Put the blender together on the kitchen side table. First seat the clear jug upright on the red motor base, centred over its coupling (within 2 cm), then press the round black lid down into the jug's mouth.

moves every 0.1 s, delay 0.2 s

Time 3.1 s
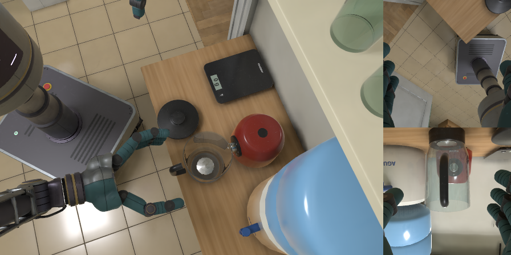C574 R483726284591534525473500596172t500399732i537599734m500599734r463599734e394588237 L480669404499600500455500411202t500620732i537383734m500383734r463383734e418496439

hold
hold
hold
R500498501
R509496503
R520494506t500504500i500496500m500496500r500496500 L498498500
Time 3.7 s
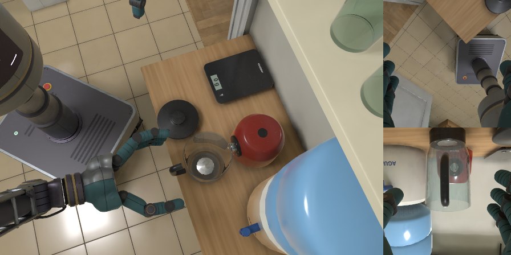C574 R483726283590534525473500596172t500399732i537599734m500599734r463599734e394588237 L480669404499600500455500411202t500620732i537383734m500383734r463383734e418496439

R531494510t500506500i500494500m500494500r500494500
R537498512t500503501i500498501m500498501r500498501
R540505513t500510502i500496501m500496501r500496501
R537512512t500502500i500494500m500494500r500494500
R527512508t500506500i500489500m500489500r500489500
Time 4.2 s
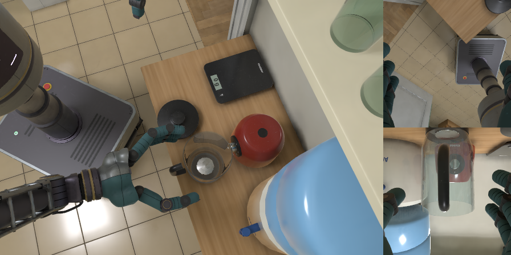C574 R496724287591534525473500596163t500403732i537595734m500595734r463595734e399587242 L480669404499600500455500411202t500620732i537383734m500383734r463383734e417496439

R517507505t500507499i500491500m500491500r500491500
R507502503i500495500m500495500r500495500 L498498499
R501499501t500500501
Rt500507501i500494500m500494500r500494500
Rt500501500i500496500m500496500r500496500
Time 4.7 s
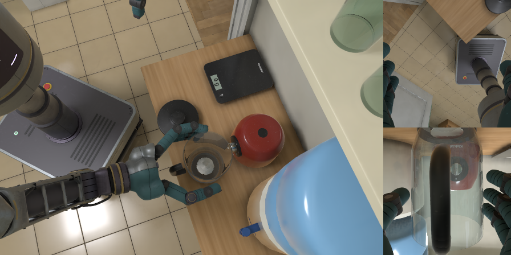C574 R510730291591534525473500596143t500412732i537584735m500584735r463584735e405594248 L480669404499600500455500411202t500620732i537383734m500383734r463383734e417495439

Rt500506499i500492500m500492500r500492500
Rt500509499i500489500m500489500r500489500 L499498500
Rt500510499i500488500m500488500r500488500
Rt500509500i500495500m500501500r500502500
Rt500503500i500499500m500498500r500498500
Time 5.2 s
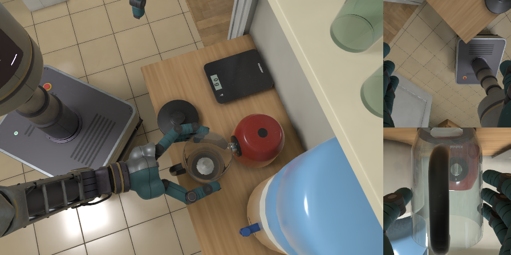C574 R510730291590534525473500596129t500418732i537574735m500575735r463576735e405593248 L480669404499600500455500411202t500620732i537383734m500383734r463383734e417496439

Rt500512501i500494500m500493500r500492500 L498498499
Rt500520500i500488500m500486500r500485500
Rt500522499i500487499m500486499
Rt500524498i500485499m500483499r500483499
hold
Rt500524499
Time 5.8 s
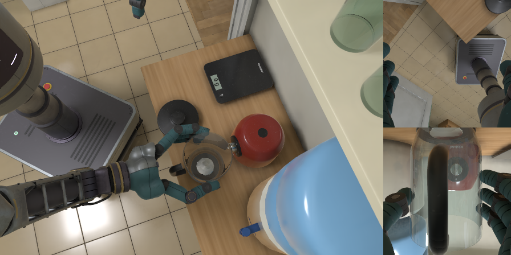C574 R510730291591535525474500596124t500421732i537571735m500573735r463574735e405593248 L480669404499600500455500411202t500620732i537383734m500383734r463383734e417496439

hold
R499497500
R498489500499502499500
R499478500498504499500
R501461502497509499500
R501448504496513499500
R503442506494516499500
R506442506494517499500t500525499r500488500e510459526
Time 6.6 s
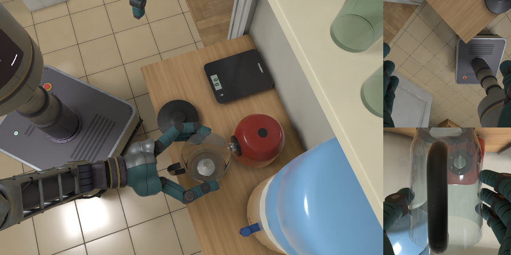C574 R510722291592535517481503598124t500421732i537570735m500573734r463572734e406586250 L480669404499600500455500411202t500620732i537383734m500383734r463383734e417496439

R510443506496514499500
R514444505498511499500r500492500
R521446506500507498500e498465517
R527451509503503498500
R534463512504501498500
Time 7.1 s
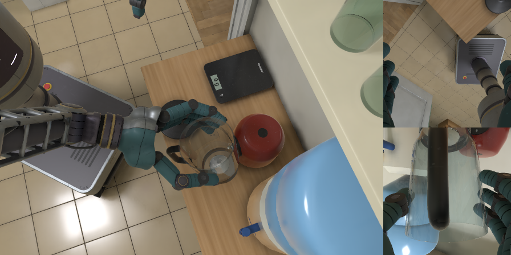C574 R514694292593536489507511599124t500421732i537570735m500573734r463569735e409561262 L480669404499600500455500411202t500620732i537383734m500383734r463383734e418495439

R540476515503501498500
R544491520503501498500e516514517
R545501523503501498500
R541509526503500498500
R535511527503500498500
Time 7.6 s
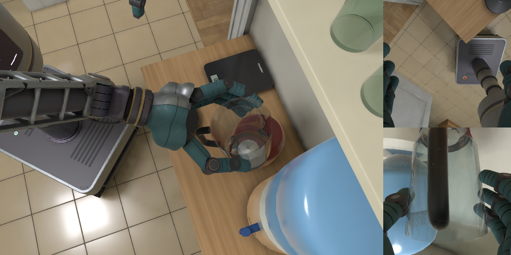C574 R534679299593535487512505599124t500421732i537570735m500573734r463569735e411553270 L480669404499600500455500411202t500620732i537383734m500383734r463383734e417495439

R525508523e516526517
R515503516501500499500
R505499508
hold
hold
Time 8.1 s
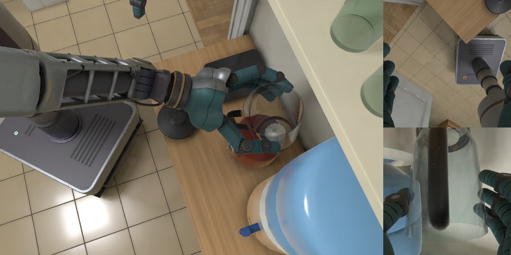C574 R553686311593534487514500599124t500421732i537570735m500573734r463569735e420565281 L481669404499600500455500411202t500620732i537383734m500383734r463383734e417495439

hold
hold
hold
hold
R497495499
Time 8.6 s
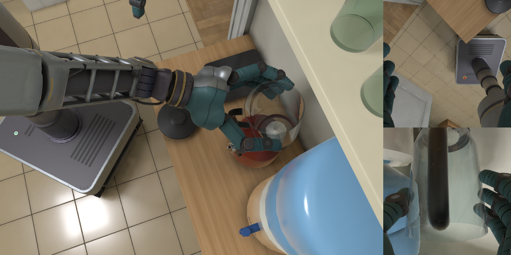C574 R553686312593534487513500599124t500421732i537570735m500573734r463569735e421566281 L480669404499600500455500411202t500620732i537383734m500383734r463383734e417495439

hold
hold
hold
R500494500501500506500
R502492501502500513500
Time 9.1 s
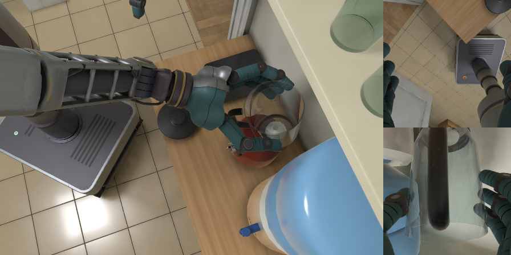C574 R553685312593534487513500599124t500421732i537570735m500573734r463569735e420565281 L480669404499600500455500411202t500620732i537383734m500383734r463383734e417495439

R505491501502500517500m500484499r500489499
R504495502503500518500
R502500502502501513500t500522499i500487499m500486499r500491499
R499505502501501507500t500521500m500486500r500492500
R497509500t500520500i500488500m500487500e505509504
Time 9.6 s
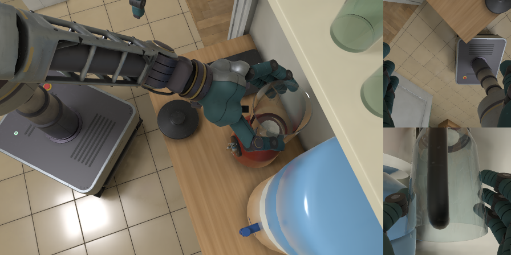C574 R556685312582557490513499599124t500421732i537570735m500573734r463569735e419553287 L480669404499600500455500411202t500620732i537383734m500383734r463383734e417495439

R498509498t500515500i500491500m500490500r500494500
R497505498500500500500t500505500i500497500m500497500r500498500
R497500500t500499500i500501500m500501500r500501500
Rt500499500m500501500
Rt500499500i500502500m500502500r500502500
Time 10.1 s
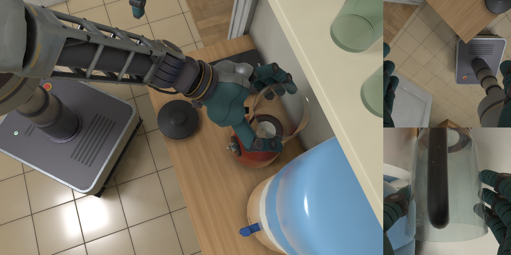C574 R555690313579560490513499599126t500420732i537571735m500574734r463569735e420553290 L480669404499600500455500411202t500620732i537383734m500383734r463383734e417495439

Rt500499500i500503500m500503500r500503500
Rt500496500i500508500m500506500r500508500
Rt500489500i500513500m500510500r500515500
Rt500488500
Rt500496500
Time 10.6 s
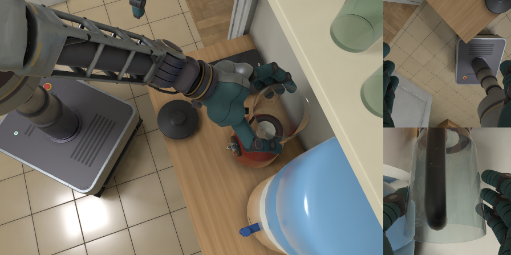C574 R555691313579560490513500599135t500415732i537577735m500579735r463575735e420553291 L480669404499600500455500411202t500620732i537383734m500383734r463383734e417495439

Rt500502500
Rt500504500
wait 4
R489498501t500495500i500506500m500506500r500506500
R477498502t500489500i500512500m500512500r500511500
R463499504m500510500r500510500e493494487
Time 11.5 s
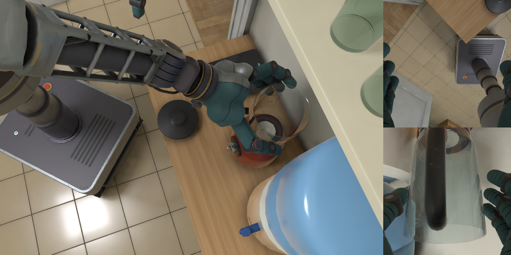C574 R555691313579560489513500599146t500411732i537586735m500586735r463586735e420553291 L480669404499600500455500411202t500620732i537383734m500383734r463383734e417495439

R454502506e492494485
R450508508e495498489
R450515512e499503493
R451521514501501501500e503509496
R452524515e505514497
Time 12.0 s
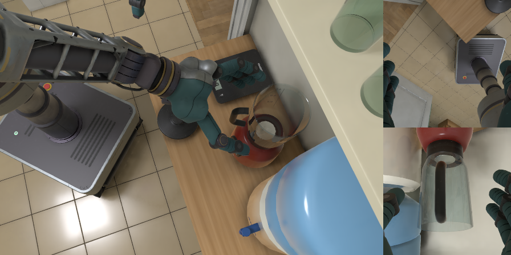C574 R533693317579560490513499599167t500401732i537597735m500596735r463596735e416549285 L480669404499600500455500411202t500620732i537383734m500383734r463383734e417495439

R454526515502502501500e507519498
R454528516503503501500e509524498
R454529515504503501500
R455531515504503501500
R456532514504503501500e510534499
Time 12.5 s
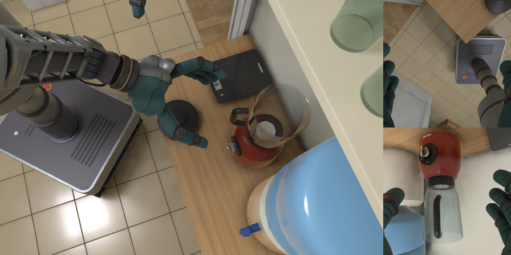C574 R508707326578562490517495598167t500401732i537597735m500596735r463597735e418556282 L480669404499600500455500411202t500620732i537383734m500383734r463383734e417495439

R456532514504503501500e509538497
R456532513504503501500e509540499
R457532511504504501500e509540502
R459532509504503500500e507542501
R461531505503502500500e504543499
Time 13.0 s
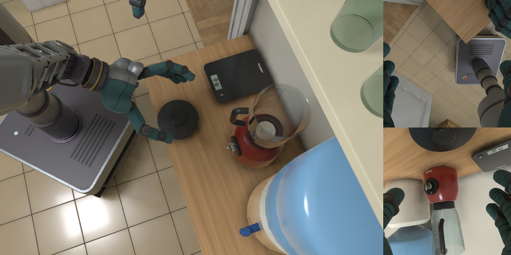C574 R485725333577563490524487596167t500401732i537597735m500596735r463597735e423575281 L480669404499600500455500411202t500620732i537383734m500383734r463383734e417495439

R469523502502501501500
R479515500501501501500
R489507499
R496501499
hold
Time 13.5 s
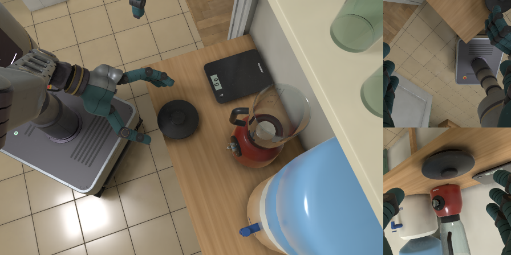C574 R469738335576564490527483595167t500401732i537597735m500596735r463597735e425593281 L480669404499600500455500411202t500620732i537383734m500383734r463383734e418495439

hold
hold
hold
R499499500
hold
hold
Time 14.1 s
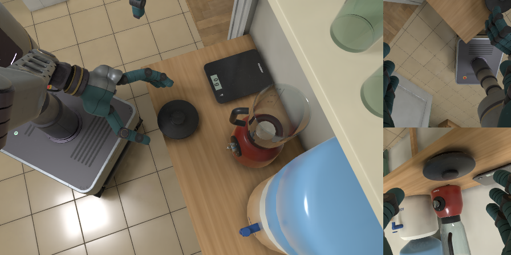C574 R469739335576565490527483595167t500401732i537597735m500596735r463597735e425594282 L480669404499600500455500411202t500620732i537383734m500383734r463383734e418495439

hold
R508502499
R518507497e500503500
R528515496e500509500
R534522495e500514501 Le503503499
R531525495
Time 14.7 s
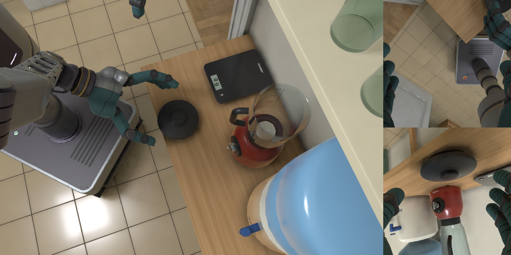C574 R475742335576564489528483595167t500401732i537597735m500596735r463597735e425594282 L480669404499600500455500411202t500620732i537383734m500383734r463383734e418495439

R523524496t500506500i500499500m500498500r500498500
R515518498i500496500m500495500r500496500
R509513499r500496500
R503505499i500496500r500496500
R499500499t500499501i500501500r500499500
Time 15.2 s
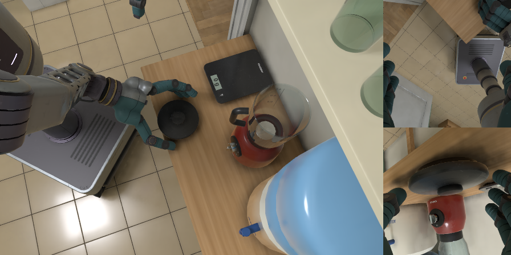C574 R489755333576564489528484595159t500406732i537595735m500593735r463594735e426603285 L480669404499600500455500411202t500620732i537383734m500383734r463383734e417495439

Rt500507502i500497501m500495501r500496501
R499499499t500513502i500493501m500492501r500493501
Rt500520501i500489501m500489501r500490501
Rt500521500i500489500m500489500r500489500
Rt500517499i500490500m500490500r500490500
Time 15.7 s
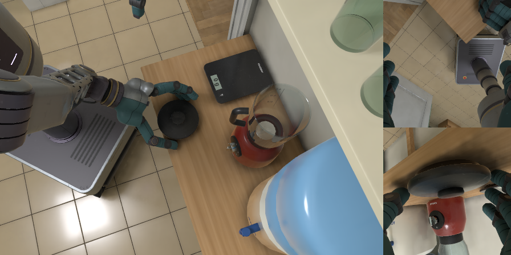C574 R490755333576565489527484595144t500414733i537588736m500586735r463587735e426604285 L480669404499600500455500411202t500620732i537383734m500383734r463383734e417495439

Rt500515499i500487500m500492500r500491500
Rt500515499i500482500m500492500r500492500
Rt500516499i500478500m500492500r500492500
Rt500518498i500476500m500492499r500492499
Rt500519498i500474500m500493499r500493499
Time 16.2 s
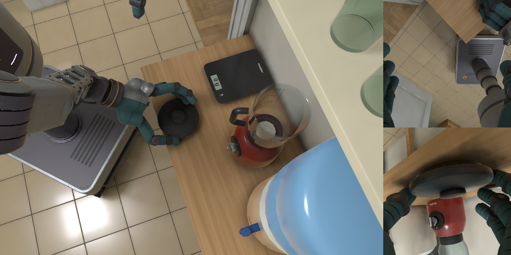C574 R490756333576565490527483595118t500425733i537588735m500571735r463572735e426604285 L480669404499600500455500411202t500620732i537383734m500383734r463383734e417495439

R499497499t500520498i500472500m500494499r500494499
R499488499t500522498i500467500m500493500r500494500e498495494
R499477500t500523498i500466500m500494500r500494500e498486493
R499463499
R500453499i500471500m500499500
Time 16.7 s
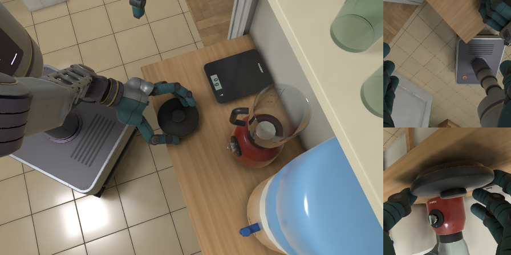C574 R490753333576564489527483595106t500427732i537589734m500561734r463562735e426603284 L480669404499600500455500411202t500620732i537383734m500383734r463383734e418495439

R502445499501501499500t500521498m500501500r500500499e495453493
R503443498t500519498i500472500r500502500e492452492
R503443496t500517499i500472500m500502500r500503500e490449494
R505442496500501500500t500515499i500473500e487448495
R507443495t500514499m500502500r500502500e485449498
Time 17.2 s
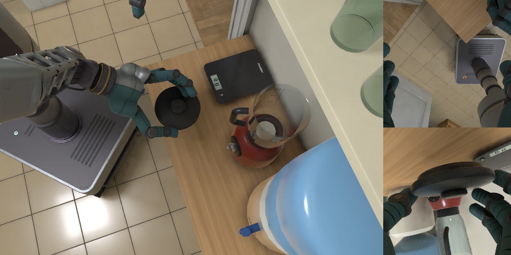C574 R490726332576564490528482594105t500428732i537590734m500561734r463560734e423580280 L480669404499600500455499411202t500620732i537383734m500383734r463383734e418496439

R508444495500502500500t500513499i500473501r500502500e483450499
R510443493500502499500t500514499e480451498
R512444493500502499500t500515499i500469500e479452502
R515445491500502500500e477454502
R518446490500502500500t500517499m500499500r500499500e476457502
